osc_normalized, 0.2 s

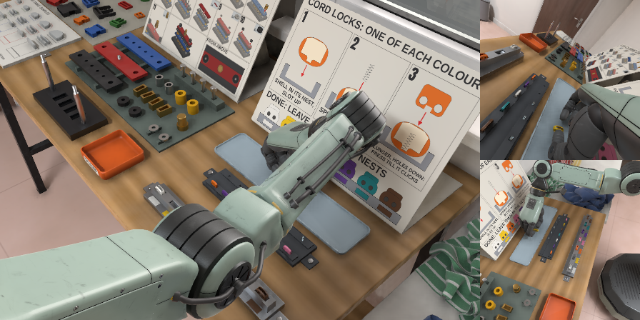R 778 0 13, 0 0 -100, 43 90 0, 12, tips 22 34 128, 23 78 131, 8 53 90, -14 49 80. Base. Camera 162 -255 713, 62 36 -70, 49 -87 -1

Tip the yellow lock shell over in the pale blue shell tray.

[0.014, 0.034, 0.006, 0.000, 0.000, 0.000, 0.80, 0.000, 0.000, 0.000, 0.000, 0.000, 0.000, 0.000, 0.000, 0.000, 0.000, 0.000, 0.000, 0.000, 0.000, 0.000]
